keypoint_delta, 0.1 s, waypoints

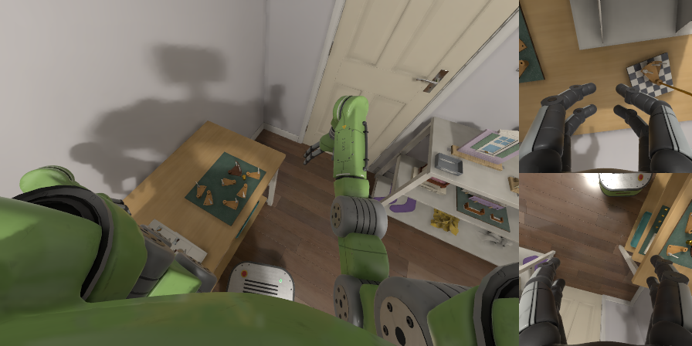R 266 589 429, 0 100 0, -99 0 17, 126, tips 18 -74 147, 18 74 147, -18 74 147, -18 -74 147. L -527 650 202, 7 99 -9, -63 -2 -78, 27, tips 18 22 146, 18 -21 146, -18 -21 146, -18 21 146. Base. Camera 866, 0 85 53, 100 0 0

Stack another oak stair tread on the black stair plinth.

R500501500500500499500499500 L558523554478501509505500492i500499500m500500500r500500500 B500500500
